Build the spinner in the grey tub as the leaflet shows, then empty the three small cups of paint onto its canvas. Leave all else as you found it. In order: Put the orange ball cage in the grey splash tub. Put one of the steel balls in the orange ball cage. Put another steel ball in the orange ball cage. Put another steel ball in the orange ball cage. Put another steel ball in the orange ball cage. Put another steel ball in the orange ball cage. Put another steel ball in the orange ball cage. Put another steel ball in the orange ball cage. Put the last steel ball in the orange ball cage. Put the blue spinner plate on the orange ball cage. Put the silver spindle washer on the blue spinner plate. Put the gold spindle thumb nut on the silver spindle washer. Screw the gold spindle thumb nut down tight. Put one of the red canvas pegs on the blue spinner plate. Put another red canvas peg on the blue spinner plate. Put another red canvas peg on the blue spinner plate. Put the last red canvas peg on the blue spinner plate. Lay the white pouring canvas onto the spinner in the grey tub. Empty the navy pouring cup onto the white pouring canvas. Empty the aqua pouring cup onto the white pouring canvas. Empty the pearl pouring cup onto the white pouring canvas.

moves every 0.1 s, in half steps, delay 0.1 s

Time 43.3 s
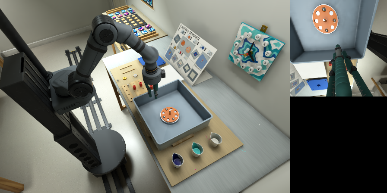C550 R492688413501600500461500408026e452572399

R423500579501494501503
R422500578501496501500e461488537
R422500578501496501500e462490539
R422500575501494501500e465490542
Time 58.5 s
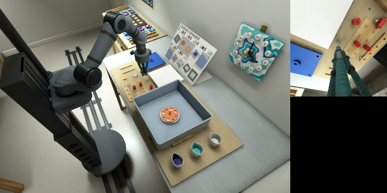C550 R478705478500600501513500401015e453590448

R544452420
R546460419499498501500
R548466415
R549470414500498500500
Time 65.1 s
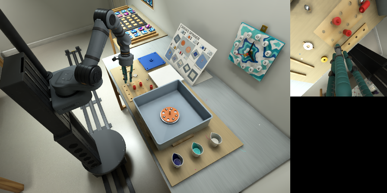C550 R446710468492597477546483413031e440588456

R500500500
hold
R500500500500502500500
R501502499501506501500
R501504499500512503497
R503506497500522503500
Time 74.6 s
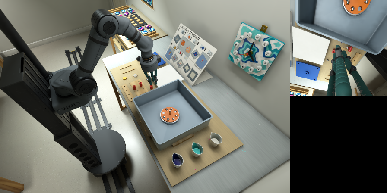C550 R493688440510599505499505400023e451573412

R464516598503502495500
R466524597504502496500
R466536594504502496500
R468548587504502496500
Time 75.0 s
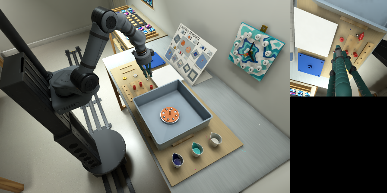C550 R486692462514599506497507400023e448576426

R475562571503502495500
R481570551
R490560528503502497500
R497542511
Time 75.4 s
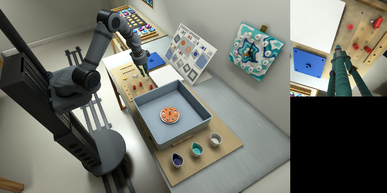C550 R480706476516598507496508400023e448584441

R500522500
hold
hold
hold
hold
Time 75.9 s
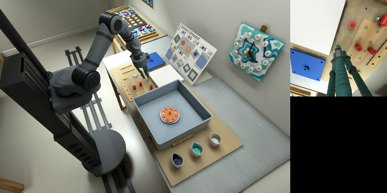C550 R480710476517598508496509401023e449588443

R503510500
R504522502
R506530500500498500500
R507530502
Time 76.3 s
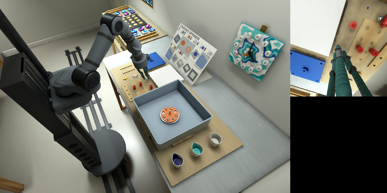C550 R481713476517598508496509400023e450590444

R504528502
R503522503
R501512501
hold
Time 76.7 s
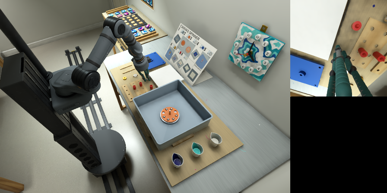C550 R482718477517598508497509400023e452595446

hold
R501502499500500500487
hold
hold
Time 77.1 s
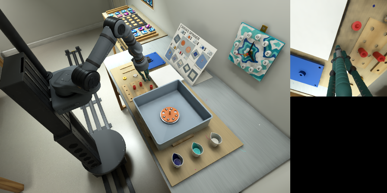C550 R482718477517598509497509400019e452595446

hold
hold
R499500501500500500494
R500500500500500500504
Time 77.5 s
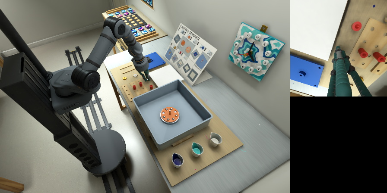C550 R482718477517598509497509400015e452595446

R500500500
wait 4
R501482499
R503462492
R509442471499502501500
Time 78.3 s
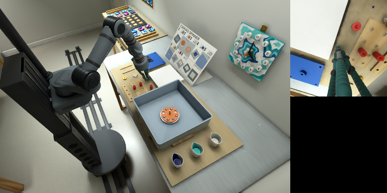C550 R482716476517598509497509400015e451594445

R516432449498504504500
R523434429497504505500
R526442418497504505500
R529450410497506505500
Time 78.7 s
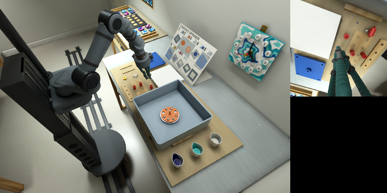C550 R486702465515599507494508401015e451583436

R531454406498506507500
R530458404497506505500
R530460404495504507500
R531464403495504507500e503490431
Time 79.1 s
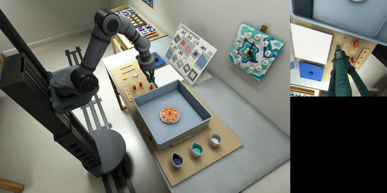C550 R492692444511599506490507401015e452575420

R533468401497506505500
R531474400497506505500
R531480400497506505500
R533492401497504505500
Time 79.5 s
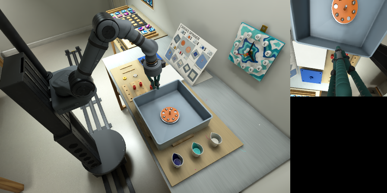C550 R499685423506600504486504401015e453573405

R531506400497504505500
R530532407496506504500
R526556418497506503500
R519576443497504503500
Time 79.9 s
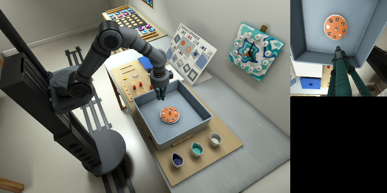C550 R505689402502600502482502402015e458577394

R512584465497504503500
R506570486
R501546499
R499522501500500500500
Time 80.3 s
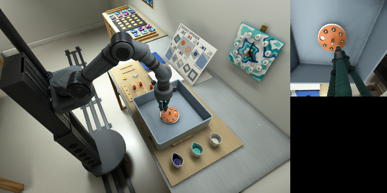C550 R508705396500600500480500402015e468587391

hold
hold
hold
hold
R500512500
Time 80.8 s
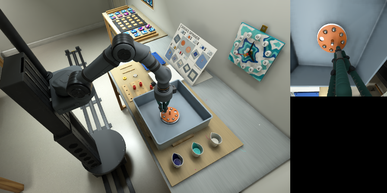C550 R508706396500600500480500402015e469589391

R500522500
R503526500
R503522500
R500514500
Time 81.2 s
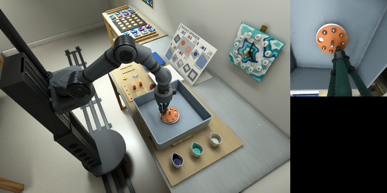C550 R508710396499600500480500402015e471591391

hold
R500500500
hold
R500500500500500500510
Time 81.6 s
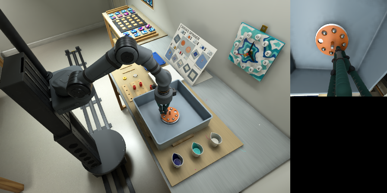C550 R508712396500600500480500402015e471592391

R500500500500500500508
hold
hold
hold
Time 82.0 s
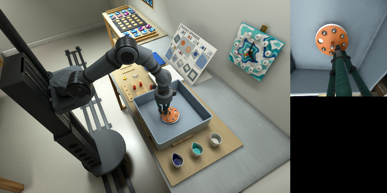C550 R508712396500600500480500402023e471592391

hold
R499482501
R494462508500502500500
R481444527500514500500
R470436548500526500500
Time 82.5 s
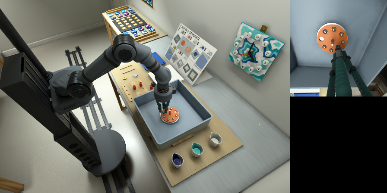C550 R507707397500600500478500403023e470590391

R461436564499532501500e451450533
R455440572499534501503
R450442574500536500500
R449446578501538501505
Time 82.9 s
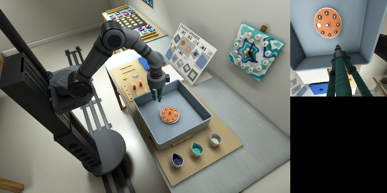C550 R498693411501600500455500411024e460579398

R450454582501536501500
R448464583500536503500
R450486576500534503500
R453512568501532501500
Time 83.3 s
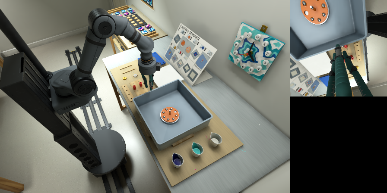C550 R487684428500600500433500426028e450570407

R464548550501532501500
R477578531501532501500
R491594514501532501500
R499592501500532500500
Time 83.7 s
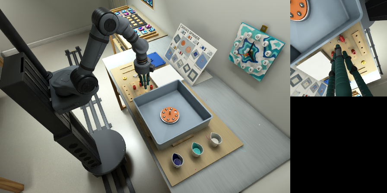C550 R480696438500600500417499444028e451573417

R502570496501522499500
R502546493501510499500
R500522494
hold
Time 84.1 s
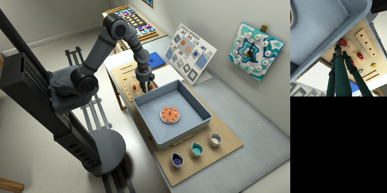C550 R480709437499600500410499456028e458583422

hold
hold
hold
R504514499
R507530499
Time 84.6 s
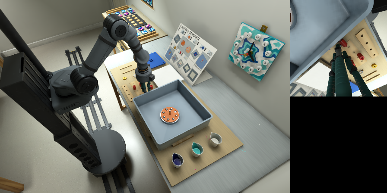C550 R480710437500600500410500456028e459583422

R506536500e512528505
R501532499e511530503
R497522497
R495514497
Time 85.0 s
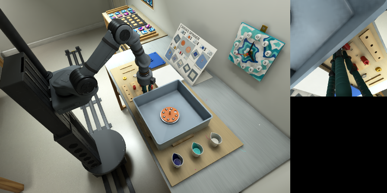C550 R481717436499600500410499456028e462589423

R496508498
hold
hold
R499500499500500500490
hold
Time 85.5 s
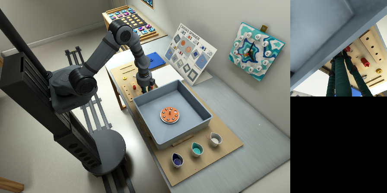C550 R481718436500600500410500456028e462590423

hold
hold
hold
hold
R507500505
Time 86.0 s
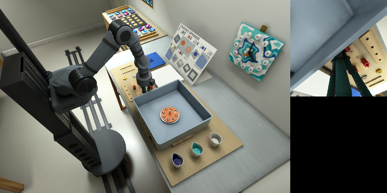C550 R480718436500600500410500456020e462590423

R514500506
R515500508
R514500506500500500506
hold
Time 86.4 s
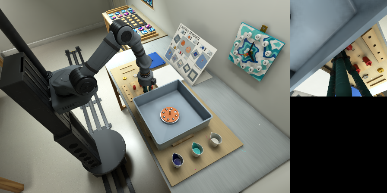C550 R483718437500600500410500456020e463591424

hold
R500500500
hold
R496500498
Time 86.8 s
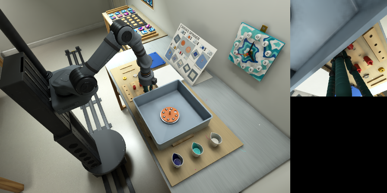C550 R484718438500600500410500456026e464591424

R492500497
R490500495
R492500497
R495500497
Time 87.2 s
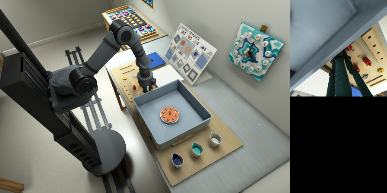C550 R482718437500600500410500456026e463590424

hold
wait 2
R500500500500500500484
hold
hold
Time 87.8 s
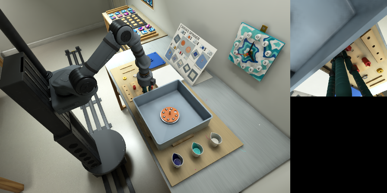C550 R482718437500600500410500456026e463590424

hold
hold
hold
R499500501500500500494
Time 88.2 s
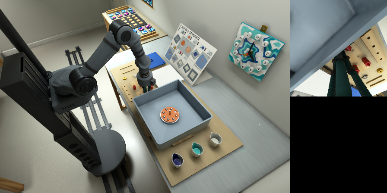C550 R482718436500600500410500456015e463590424

R499500501500500500504
hold
hold
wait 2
R500482503
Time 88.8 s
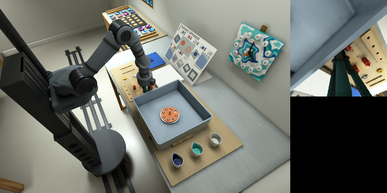C550 R481718437500600500410500456015e463590424

R500462506500502500500
R500436506500508500500
R501418504500516500500
R509406498499520501500
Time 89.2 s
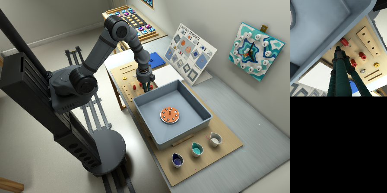C550 R482708438501600500408501460015e459584422

R521404487499522501500
R539416471500524500500
R555434454500526500500
R569460439499526501500
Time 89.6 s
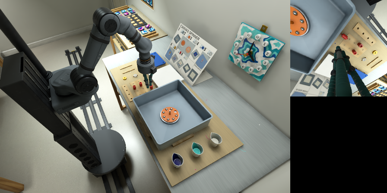C550 R487689434501600500403501475015e452573415

R576484432499524501500
R576506429500524500500
R575518428500524500500
R572526428499524499500e545544463
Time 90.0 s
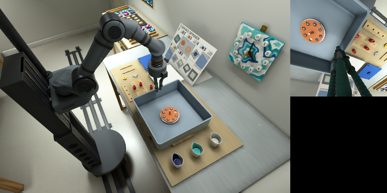C550 R503687420499600500400499494015e459575406

R572530431499524499500
R571536432500524497500
R569542436500524497500
R560554444499522496500
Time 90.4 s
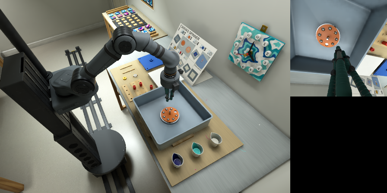C550 R518693405498600501401498512015e470585398

R547560456497520497500
R528552475499514499500
R515538490
R506520498
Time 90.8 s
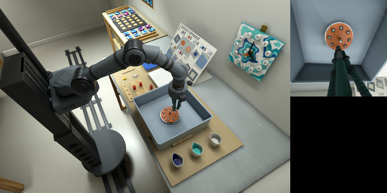C550 R527705397499600500403499524015e478598394

hold
R499500501
hold
hold
R500500500
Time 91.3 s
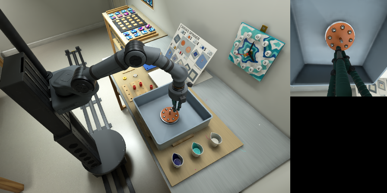C550 R527706396500600500403500524015e479599394

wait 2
R500510500
R499522501
R499526501
R497522503
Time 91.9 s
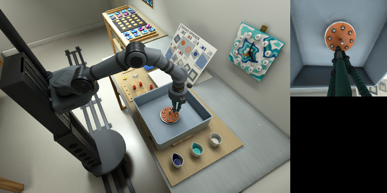C550 R527709396499600500403499524015e480601394

R499514501
hold
R500500500
hold
R500500500500500500510
